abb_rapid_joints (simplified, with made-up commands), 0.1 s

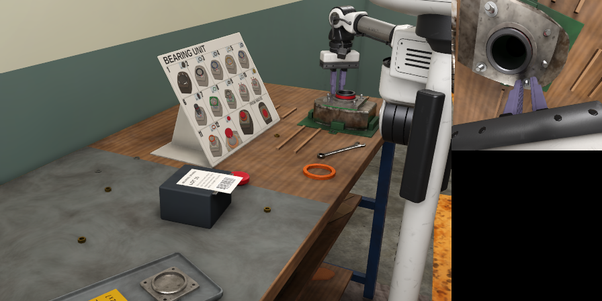R joints 72 99 -86 68 -84 97 -150, 734 -390 941, 0 -1 -100, 56 83 -1, 14. Torso joints 578. Base. Camera -245 845 1360, 72 -58 -38, -63 -78 0
MoveAbsJ [72.4,98.7,-85.8,67.6,-84.0,97.2,-150.3], v10, fine, tool0;
g_MoveTo 14.3;
Set_torso [578.3];
Set_base [0.0,0.0,0.0];

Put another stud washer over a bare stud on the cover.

MoveAbsJ [72.5,98.4,-86.0,67.8,-84.1,96.9,-150.2], v40, fine, tool0;
g_MoveTo 11.3;
Set_base [-0.1,-0.2,0.0];
